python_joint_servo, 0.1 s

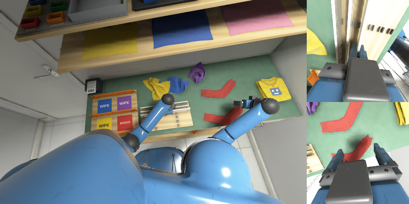R joints 62 18 102 20 -103 -44, 384 -621 184, 42 -7 -91, -17 -98 0, 94. L joints -47 26 72 0 -98 -43, 432 -158 66, 0 0 -100, -100 -1 0, 10. Torso joints 706. Base. Camera 112 -122 1044, 39 6 -92, -10 -99 -11
right.servo_j([1.076, 0.320, 1.780, 0.349, -1.802, -0.769])
right.gripper.move(0.094)
left.servo_j([-0.815, 0.456, 1.257, 0.001, -1.708, -0.749])
left.gripper.move(0.010)
torso.move(0.706)
base.move(0.000, 0.000, 0.000)

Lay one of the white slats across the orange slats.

left.servo_j([-0.808, 0.458, 1.355, 0.001, -1.811, -0.756])
left.gripper.move(0.000)
